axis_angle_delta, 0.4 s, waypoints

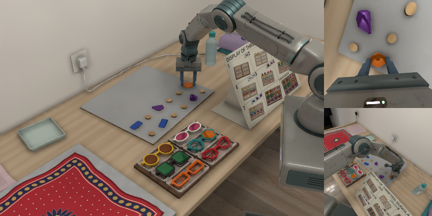R 563 -404 807, 0 0 -100, 98 22 0, 43. Base. Camera 284 1004 1719, 22 -78 -59, -97 -26 -2

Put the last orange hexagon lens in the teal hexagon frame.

position: 0.9 2.6 3.5; rotation: 0.96 -0.29 0.04 0.2; gripper: 3.3
